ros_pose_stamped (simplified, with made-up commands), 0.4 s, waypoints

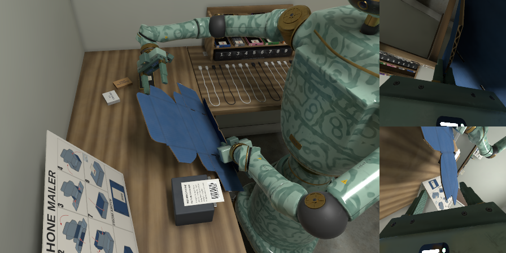R 542 -321 191, 14 89 -43, -62 42 67, 80. L 337 -136 0, -8 -80 -60, 99 -2 -11, 3. Base. Camera 717 423 766, -27 -65 -71, -93 36 3
right_pose: {position: {x: 0.5424, y: -0.3207, z: 0.1911}, orientation: {x: -0.243, y: 0.809, z: 0.483, w: 0.232}}
right_gripper: {position: 0.0801}
left_pose: {position: {x: 0.3372, y: -0.1356, z: -0.0002}, orientation: {x: 0.619, y: 0.644, z: -0.354, w: 0.277}}
left_gripper: {position: 0.0027}
base: {forward: 0.0000, left: 0.0000, turn_left: 0.000}

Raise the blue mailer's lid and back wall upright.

right_pose: {position: {x: 0.5438, y: -0.2552, z: 0.1748}, orientation: {x: -0.300, y: 0.737, z: 0.575, w: 0.189}}
left_pose: {position: {x: 0.3384, y: -0.1355, z: -0.0016}, orientation: {x: 0.618, y: 0.645, z: -0.354, w: 0.277}}
left_gripper: {position: 0.0000}
